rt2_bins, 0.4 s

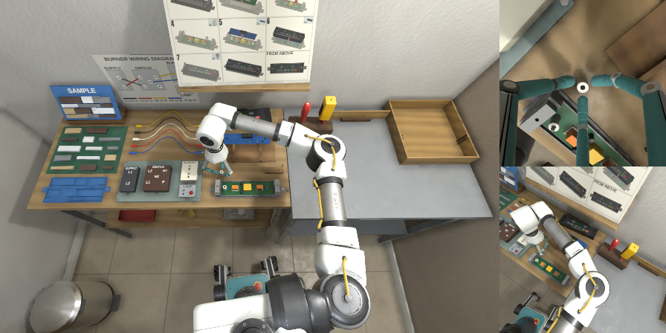R 546 44 28, 0 0 -100, 20 -98 0, 25, tips 0 -19 199, 17 10 200, -16 9 199. Camera 106 -13 954, 43 -6 -90, -15 -99 0

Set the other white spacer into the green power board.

0 128 128 126 128 128 128 219 128 129 128 128 128 128 129 128 128
